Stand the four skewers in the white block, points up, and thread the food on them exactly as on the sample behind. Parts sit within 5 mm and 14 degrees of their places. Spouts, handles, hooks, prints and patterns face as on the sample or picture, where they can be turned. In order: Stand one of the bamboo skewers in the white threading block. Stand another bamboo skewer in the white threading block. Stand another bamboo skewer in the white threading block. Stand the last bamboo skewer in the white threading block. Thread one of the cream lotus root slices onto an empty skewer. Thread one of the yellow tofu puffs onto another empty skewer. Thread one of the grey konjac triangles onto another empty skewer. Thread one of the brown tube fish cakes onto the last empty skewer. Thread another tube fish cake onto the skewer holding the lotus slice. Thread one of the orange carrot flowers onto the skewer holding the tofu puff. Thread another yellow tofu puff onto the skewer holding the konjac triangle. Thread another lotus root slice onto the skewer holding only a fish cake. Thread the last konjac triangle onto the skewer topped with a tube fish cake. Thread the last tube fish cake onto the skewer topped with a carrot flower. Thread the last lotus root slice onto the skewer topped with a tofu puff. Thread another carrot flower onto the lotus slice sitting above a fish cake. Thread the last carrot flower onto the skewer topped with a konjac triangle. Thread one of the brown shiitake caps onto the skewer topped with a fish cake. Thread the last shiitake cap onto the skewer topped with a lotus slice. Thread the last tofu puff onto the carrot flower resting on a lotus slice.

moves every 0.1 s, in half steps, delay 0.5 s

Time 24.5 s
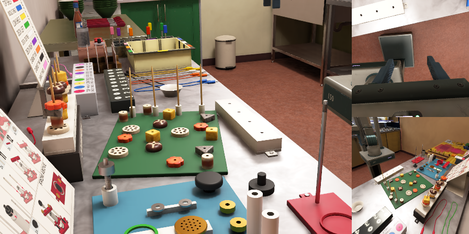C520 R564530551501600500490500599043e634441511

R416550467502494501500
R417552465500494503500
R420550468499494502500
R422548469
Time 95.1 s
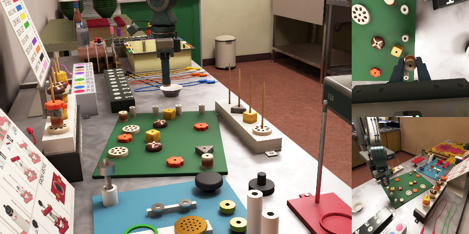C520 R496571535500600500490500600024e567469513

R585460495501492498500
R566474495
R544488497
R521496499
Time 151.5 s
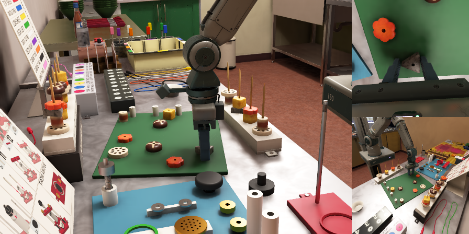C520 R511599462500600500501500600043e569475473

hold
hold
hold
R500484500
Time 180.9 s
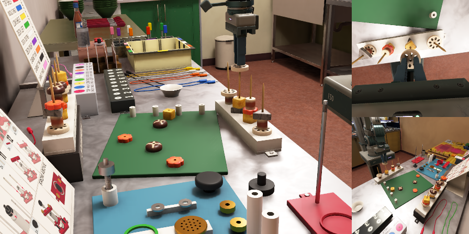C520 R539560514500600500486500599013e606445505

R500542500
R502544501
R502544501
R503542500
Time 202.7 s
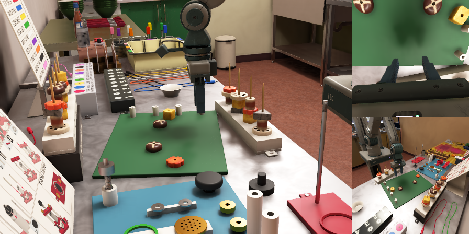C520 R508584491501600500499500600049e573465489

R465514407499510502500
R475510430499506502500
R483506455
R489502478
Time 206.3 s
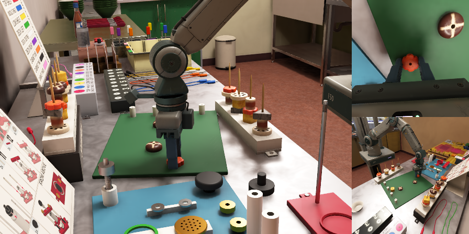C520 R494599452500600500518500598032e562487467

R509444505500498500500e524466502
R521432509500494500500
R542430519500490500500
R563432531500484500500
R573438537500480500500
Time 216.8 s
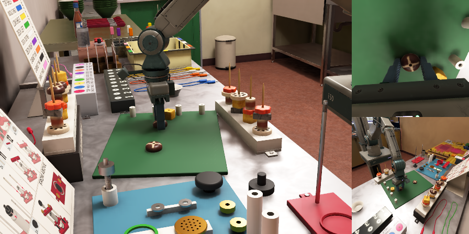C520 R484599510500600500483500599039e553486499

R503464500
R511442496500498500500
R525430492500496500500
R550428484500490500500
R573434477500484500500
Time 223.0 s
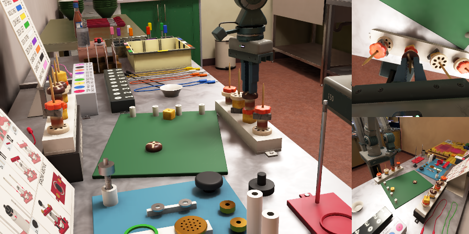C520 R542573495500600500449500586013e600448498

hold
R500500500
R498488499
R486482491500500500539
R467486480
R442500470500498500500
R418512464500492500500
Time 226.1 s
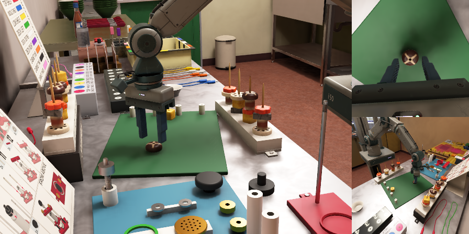C520 R481596473500600500420500560045e553489486

R502500501500500500497
R500500500500500500496
hold
R500500500500500500497
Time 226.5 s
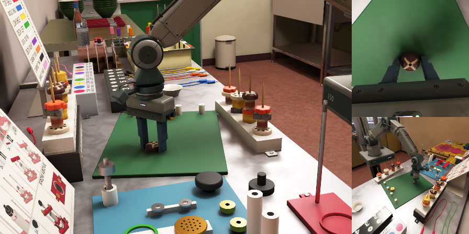C520 R481599473500600500420500560045e553490486

hold
hold
hold
hold
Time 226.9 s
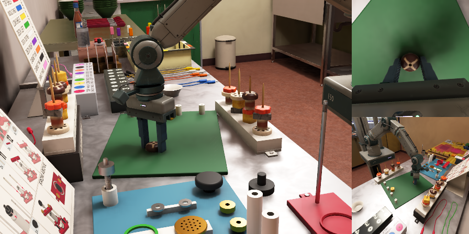C520 R481599473500600500420500560041e553491486

R500482500
R502462501500502500500
R509442508500504500500
R522432518500508500500
R544434534500518500500
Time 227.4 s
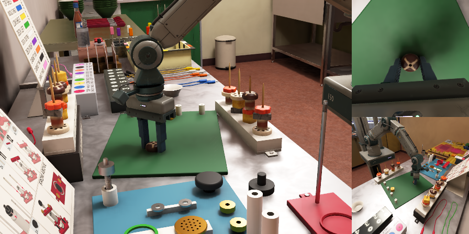C520 R481599473500600500420500560039e553490486

R563440549500528500500
R571448556498532499500
R571454556498534499500
R568458553501536498500
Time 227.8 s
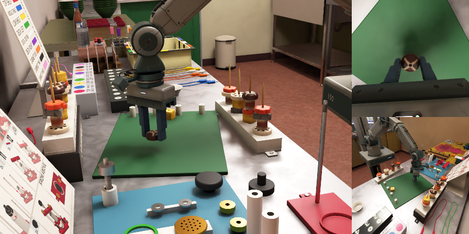C520 R483588475500600500422500562039e557483488

R566458552501536498500
R565458551501536498500
R566458552501538498500
R569458554500536500500
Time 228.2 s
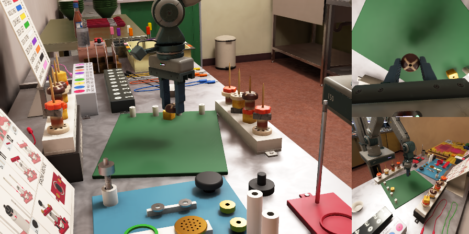C520 R498576486500600499438500578039e570467493

R572456557500534500500
R573458560500530497500
R569464554500522497500
R554478542501512498500
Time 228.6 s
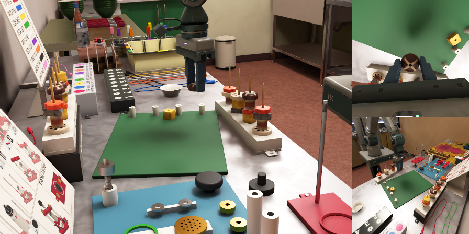C520 R514566499500600500465500594039e583456496

R538488529
R517496514
R503500505500500500500
hold
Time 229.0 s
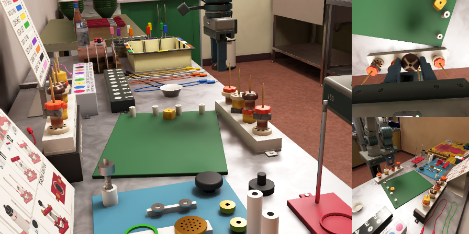C520 R529558511500600499485500599039e599448502

R500500500
R503500500
R514504501
R526510503
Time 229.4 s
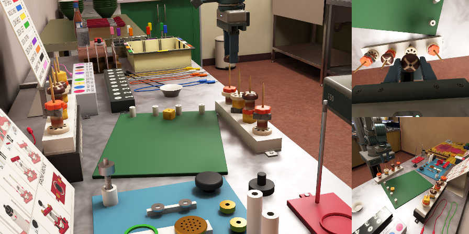C520 R533557513500600500485500599039e604446504

R526516503
R519520502
R510522500
R504522501
R500520500
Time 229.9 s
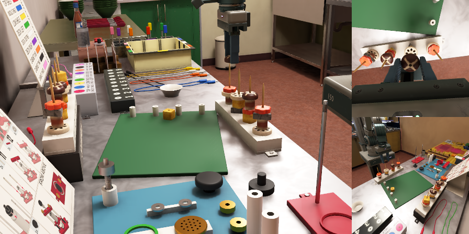C520 R536558514500600500485500599039e605446504

R500516500500500500508
R500510500
hold
hold
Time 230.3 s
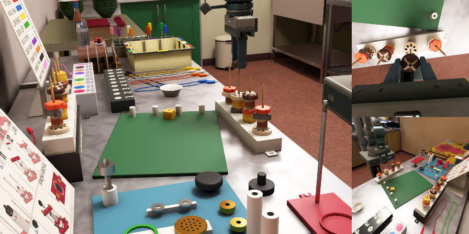C520 R538562514500600500485500599039e604446504

R500498500
R500486500
R500472500
R500464500
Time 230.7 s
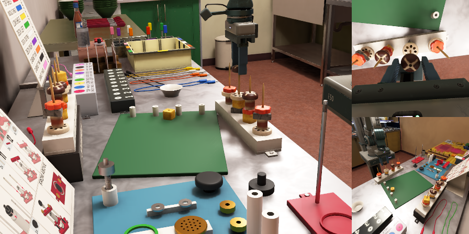C520 R538565514500600500485500599047e603447504

R500466500
R500480500
hold
hold
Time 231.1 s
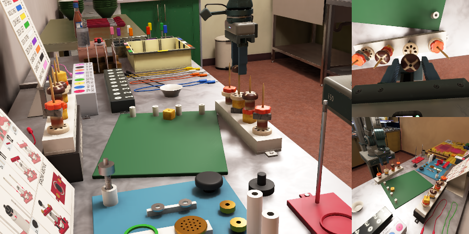C520 R538562514500600500485500599047e605446504

hold
R502500501500500500466
hold
hold
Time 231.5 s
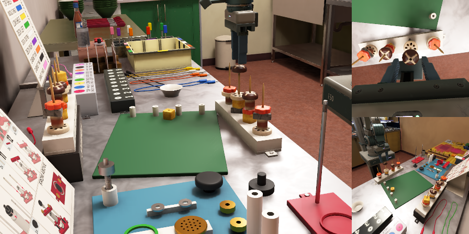C520 R538557514500600500485500599047e608445505

hold
R500504500
R498510499
R498516499
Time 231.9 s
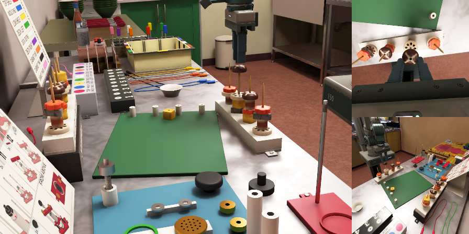C520 R538557514500600500485500599013e608445505

R500520500
R500522500
R500524500
R500530500
R498532499
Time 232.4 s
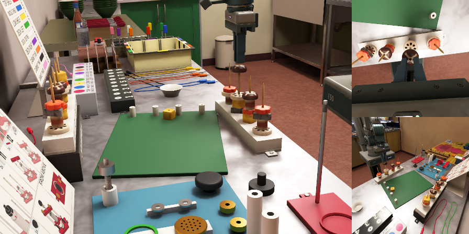C520 R538559514500600500485500599013e606445504

R497532500
R499532502e475510490
R500530500
R500530500
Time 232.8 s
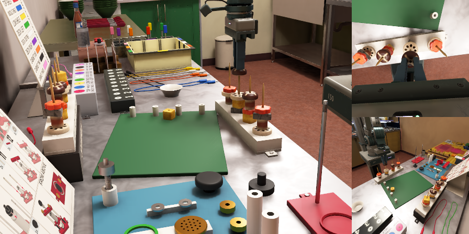C520 R538564514500600500485500599013e603446504

R499526502
R498520499
R498514499
R500512500
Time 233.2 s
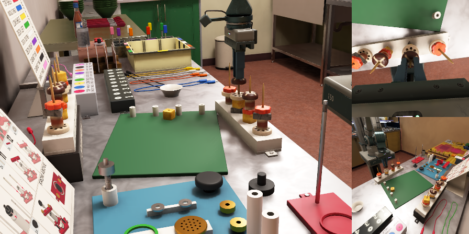C520 R538570514500600500485500599013e598448502

R500512500
R498512499
R498510499
hold
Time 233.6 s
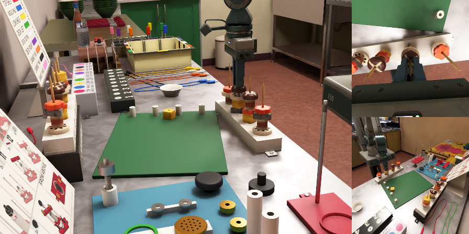C520 R538575514500600500485500599013e595450502

R500506500
hold
hold
R497494500
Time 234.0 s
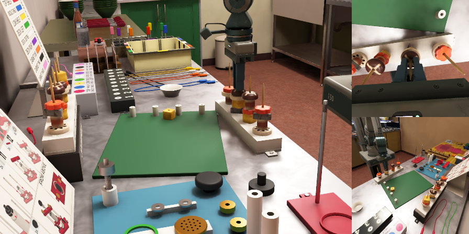C520 R538577514500600500485500599013e593450502

R491486498498500499529
R473484496
R450492495500498500500
R436504499500488500500
R432512504500474500500
R439516512500468500500
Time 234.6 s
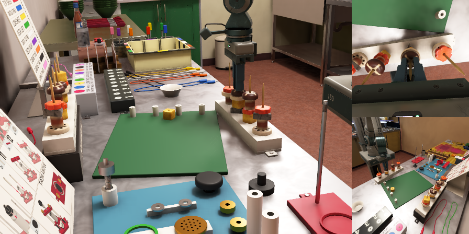C520 R537576514500600500485500599013e594450502

R447518514500466500500
R454518514500464503500
R459518513500464503500
R460516514500466500500
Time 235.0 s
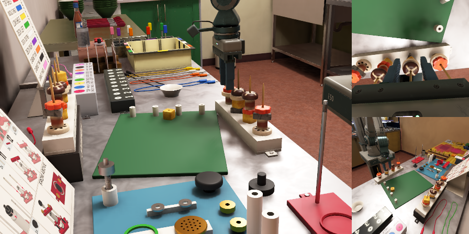C520 R526575513500600500479500598042e586454502

R461516512500466500500
R461518512499466502500
R460518514499466502500
R457518514500466500500
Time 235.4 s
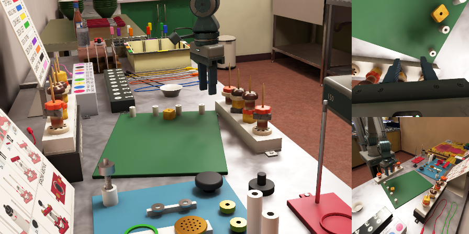C520 R515579516500600500454500589042e577460505

R454518514500466500500
R450522516500466500500
R446524518502468501500
R452520517502478501500
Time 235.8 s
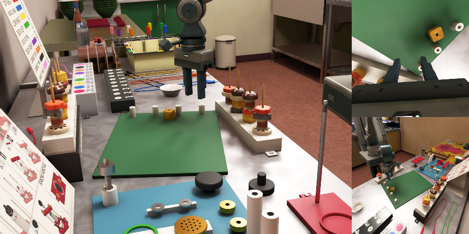C520 R507583519500600500433500574042e570465509

R464514512499490502500
R482508506
hold
hold
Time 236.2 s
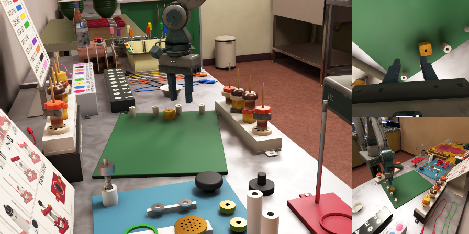C520 R496587523501600500416501554042e562474513

hold
R499516502500498500497
R499530502500498500496
R499536502500498500500
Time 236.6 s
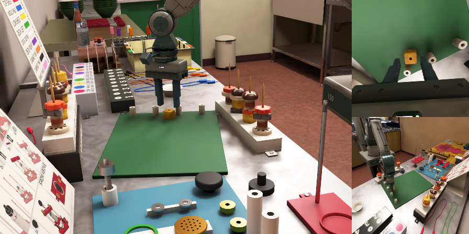C520 R490590525500600500412500548042e559477515

R500528500500500500497
R500516500500500500500
R500506500
hold
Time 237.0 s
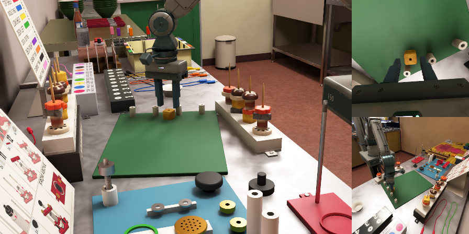C520 R490593525500600500412500547038e558479515

R500500500500500500497
R500498500
R500498500500500500497
hold
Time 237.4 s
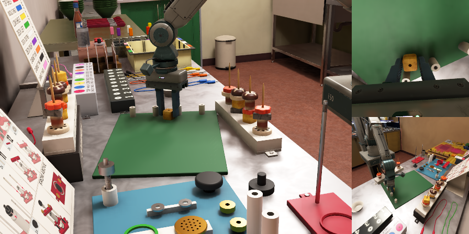C520 R490597525500600500412500547035e556481516

R500500500500500500497
hold
hold
hold
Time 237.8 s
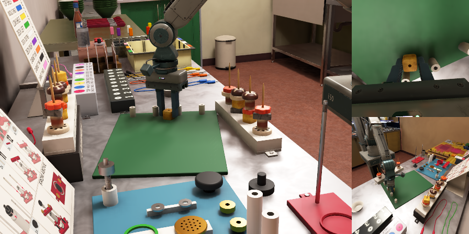C520 R490597525500600500412500547029e556481516

R500484500
R503466500
R510442500500502500500
R523426503500506500500e539452488
R545420506500514500500
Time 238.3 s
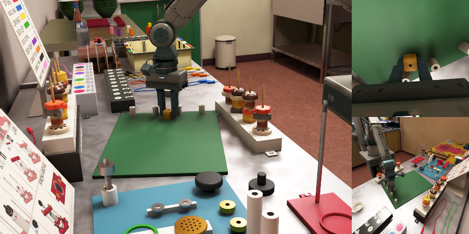C520 R490597525500600500412500547027e556481516

R565424507500520500500
R576428511500522500500
R579432511501524498500
R580434509501524498500
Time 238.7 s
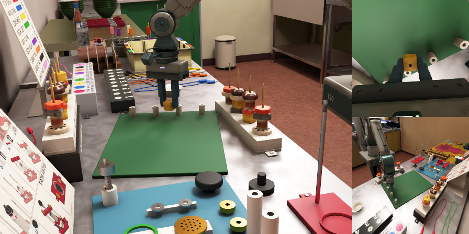C520 R492586525500600500413500549027e562474514

R580436509500524497500
R580442509498520499500
R576450511500516500500
R560468508
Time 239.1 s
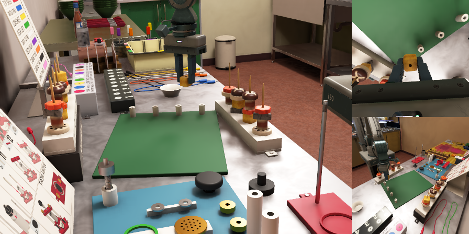C520 R507570527499600500422500562027e578459512

R542484506
R520496504500500497500
hold
hold
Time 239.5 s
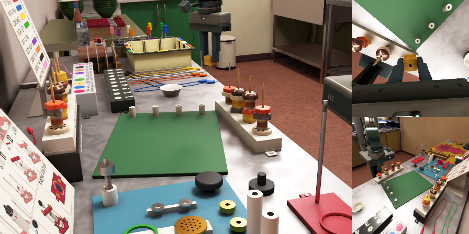C520 R525557529499600500432500573027e596449511

R498500499
R502500501
R511506509
R519512515
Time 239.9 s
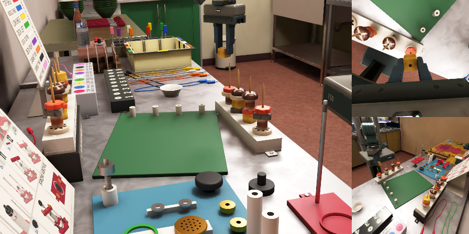C520 R531555530500600500433500574027e601447511

R519516515
R514520511
R506520505
R502520501
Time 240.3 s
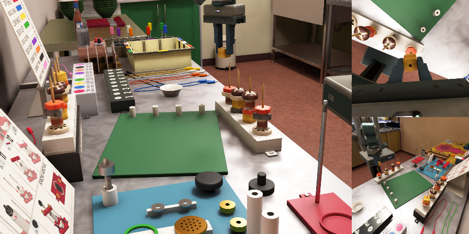C520 R532556531500600500433500574027e601447511

R500518500
R500516500500500500509
R500512500
hold
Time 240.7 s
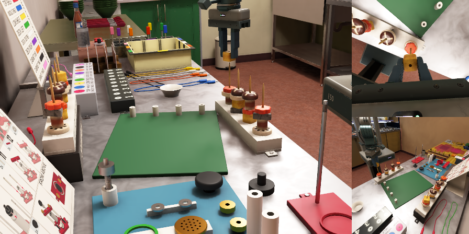C520 R534560533500600500433500574027e601447512

R500500500
R500496500
R500482500
R500468500
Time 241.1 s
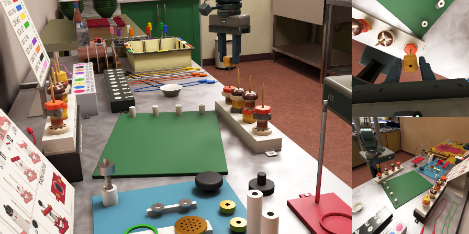C520 R534563533500600500433500574036e599448512

R500462500
R500466500
R500480500
hold
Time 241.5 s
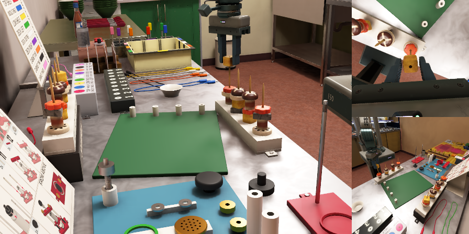C520 R534562533500600500433500574036e600448512

hold
hold
R500498500500500500477
hold
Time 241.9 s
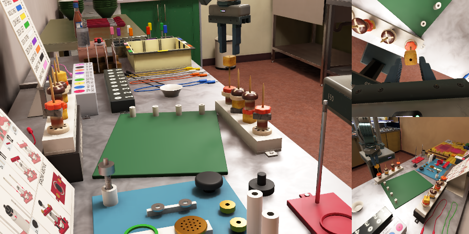C520 R534555533500600500433500574036e604446512

hold
hold
R500502500
R500508500
R500516500
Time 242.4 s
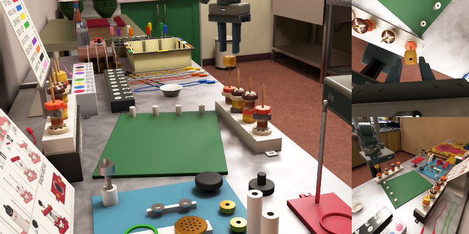C520 R534555533500600500433500574013e604446512

R499520502
R500522500
R500524500
R500528500
R500532500
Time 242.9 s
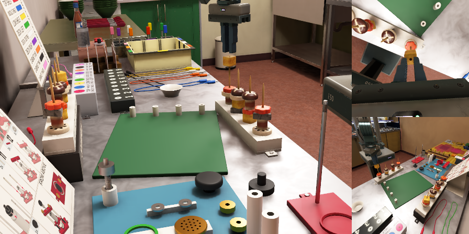C520 R534556533500600500433500574013e603447512

R500532500
R500532500
R502532501
R502532501
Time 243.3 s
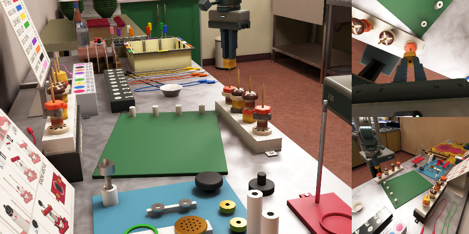C520 R534562533500600500433500574013e600448512

R500528500
R500524500
R500518500
R499512502
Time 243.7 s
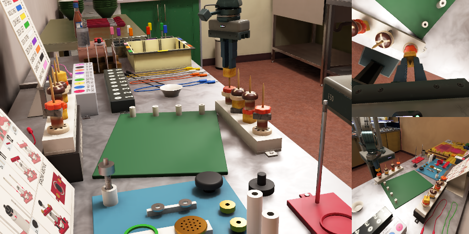C520 R534568533500600500433500574013e595450513

R500510500
R500512500
R500512500
hold
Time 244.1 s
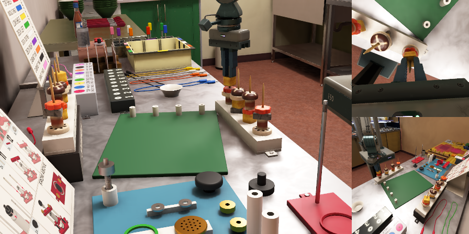C520 R534573533500600500433500574013e592451514

hold
hold
R500498497
R495488493
